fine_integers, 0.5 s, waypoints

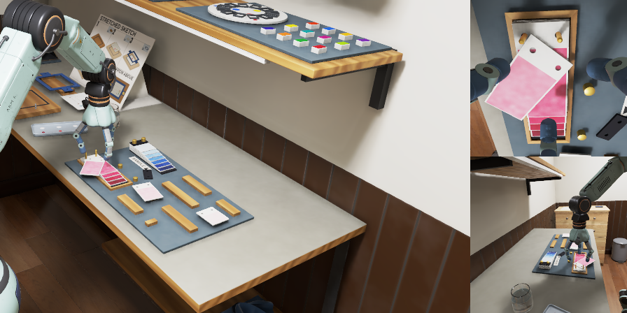R 402 332 67, 0 0 -100, 91 -42 0, 77, tips 0 -47 146, 40 23 146, -40 23 147. Base. Camera -144 -1111 833, 53 72 -44, 83 -54 10
40203,33170,6728,-26453,-16922,11,7654,0,-4650,14625,4005,2308,14627,-3996,2296,14678,0,0,0

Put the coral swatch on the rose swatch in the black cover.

39526,33252,6671,-30318,-8298,83,7655,0,-4577,14624,4016,2317,14621,-4011,2293,14670,-23,-5,0
